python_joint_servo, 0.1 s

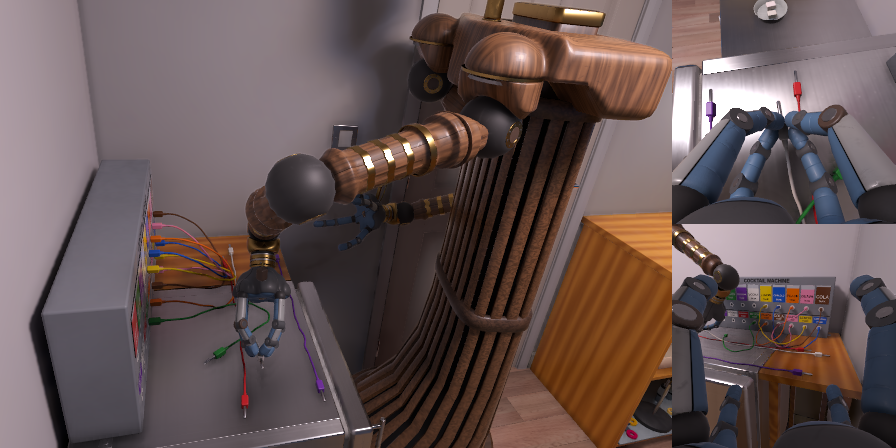R joints 5 -59 10 125 134 -52 3, 318 -180 155, 88 45 17, 44 -59 -68, 195, tips 0 -110 179, 109 0 179, 0 109 179, -109 0 179. L joints 36 86 -129 113 66 -102 -48, 520 349 72, -3 72 -70, 69 52 50, 14, tips 0 15 177, 12 0 176, 4 -19 179, -17 4 178. Torso joints 446. Base. Camera 485 1170 810, -11 -88 -45, -99 7 10
right.servo_j([0.086, -1.030, 0.169, 2.182, 2.344, -0.907, 0.054])
right.gripper.move(0.195)
right.move_thumb(0.000, -0.110, 0.179)
right.move_index(0.109, 0.000, 0.179)
right.move_middle(0.000, 0.109, 0.179)
right.move_ring(-0.109, 0.000, 0.179)
left.servo_j([0.630, 1.494, -2.260, 1.965, 1.143, -1.779, -0.832])
left.gripper.move(0.014)
left.move_thumb(0.000, 0.015, 0.177)
left.move_index(0.012, 0.000, 0.176)
left.move_middle(0.004, -0.019, 0.179)
left.move_ring(-0.017, 0.004, 0.178)
torso.move(0.446)
base.move(0.000, 0.000, 0.000)

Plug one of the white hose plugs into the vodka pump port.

right.servo_j([0.085, -1.030, 0.169, 2.183, 2.343, -0.906, 0.055])
left.servo_j([0.629, 1.499, -2.254, 1.968, 1.152, -1.787, -0.834])
left.gripper.move(0.000)
left.move_thumb(0.000, 0.011, 0.174)
left.move_index(0.007, 0.000, 0.172)
left.move_middle(0.000, -0.008, 0.173)
left.move_ring(-0.006, 0.001, 0.172)
